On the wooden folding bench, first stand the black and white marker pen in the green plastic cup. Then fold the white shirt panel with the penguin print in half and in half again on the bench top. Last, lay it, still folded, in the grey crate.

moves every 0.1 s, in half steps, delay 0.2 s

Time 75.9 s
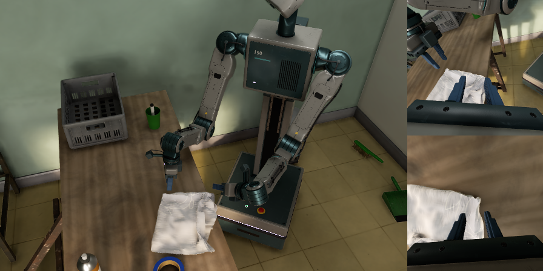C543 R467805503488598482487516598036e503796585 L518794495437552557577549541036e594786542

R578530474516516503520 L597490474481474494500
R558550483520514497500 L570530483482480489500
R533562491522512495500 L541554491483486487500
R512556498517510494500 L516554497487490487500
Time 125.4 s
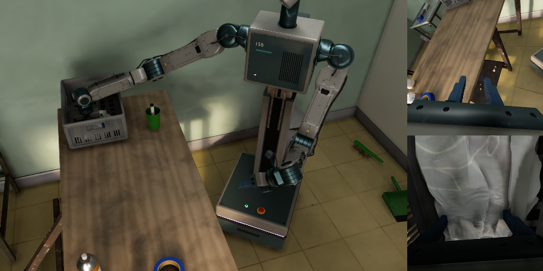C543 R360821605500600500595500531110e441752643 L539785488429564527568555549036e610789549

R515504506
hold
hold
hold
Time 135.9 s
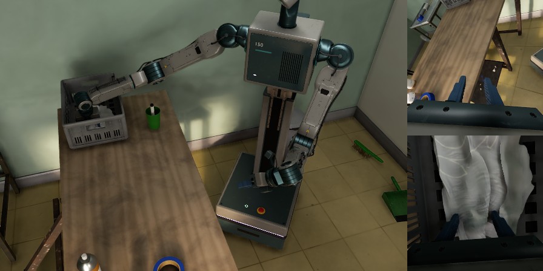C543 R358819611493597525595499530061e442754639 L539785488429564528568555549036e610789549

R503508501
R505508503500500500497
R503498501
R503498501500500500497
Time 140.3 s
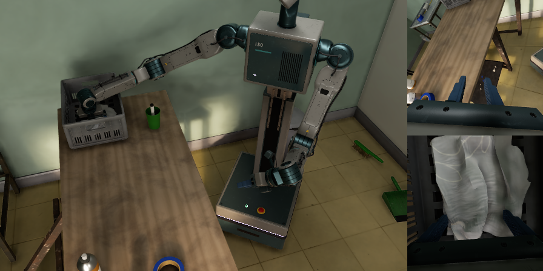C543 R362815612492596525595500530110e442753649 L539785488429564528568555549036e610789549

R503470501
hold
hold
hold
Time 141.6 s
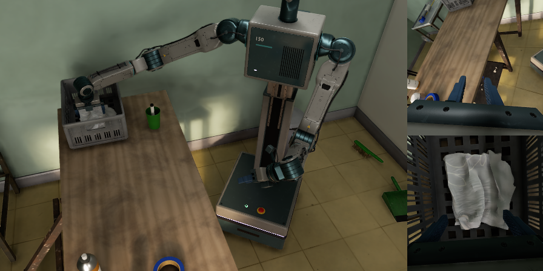C543 R362798612492596525595500530110e440743652 L539777488429564527568555549036e610783549

R503446501e500452494 L503448501e497448499
R503446501e500452494 L503450501e497448499
R504448501e500452494 L503450501e497448499
R504448501e501452491 L503450501e498448501
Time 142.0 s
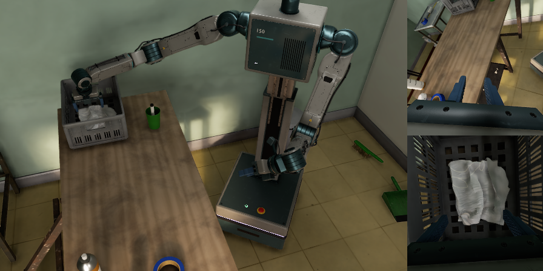C543 R362788612492596525595500530110e440734652 L539767488429564527568555549036e609773548

R503446501e499452492 L503446503e497446499
R503446503e500452494 L503446501e497448499
R503446503e500452494 L503446501e497448499
R505450503e502454493 L503452501e498448501
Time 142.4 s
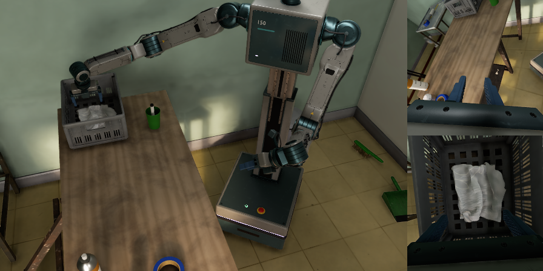C543 R362779612492596525595500530110e440725652 L539758488429564528568555549036e609764548

R503458501e503456489 L503460501e501450504
R504472501e503472489 L503474501e501466502
hold
hold
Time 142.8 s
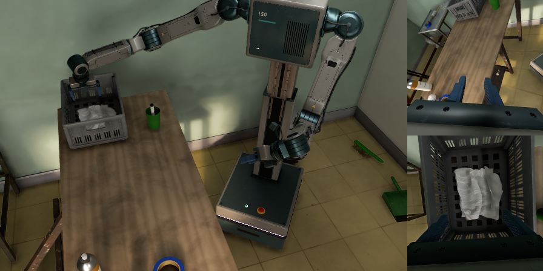C543 R362772612492596525595500530110e440716652 L539751488429564528568555549036e609755549

L503496501
hold
hold
R503494503
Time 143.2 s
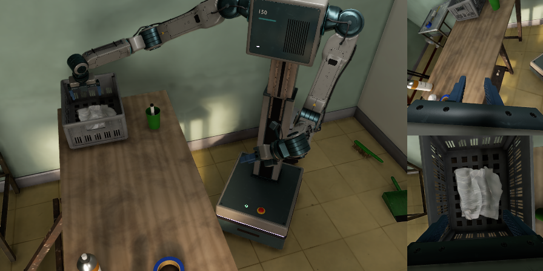C543 R362771612492596525595500530110e440714651 L539750488429564528568555549036e610753549

hold
hold
hold
hold
hold
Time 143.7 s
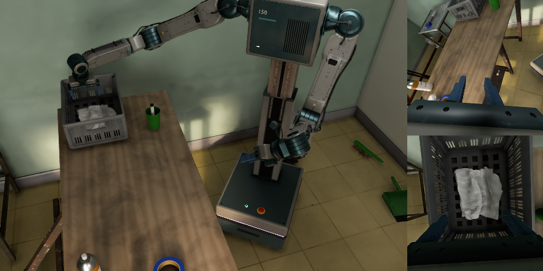C543 R362770612492596525595500530110e440714651 L539749489429564527568555549036e610753549

hold
hold
hold
hold
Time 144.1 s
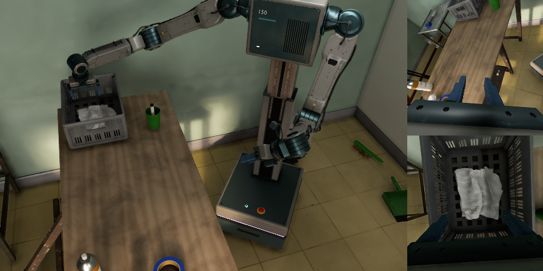C543 R362771612492596525595500530110e440714651 L539750488429564528568555549036e610753549

hold
hold
hold
hold
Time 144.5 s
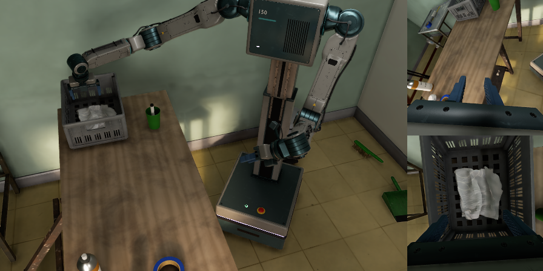C543 R362771612492596525595500530110e440714651 L539749488429564527568555549036e610753549

done
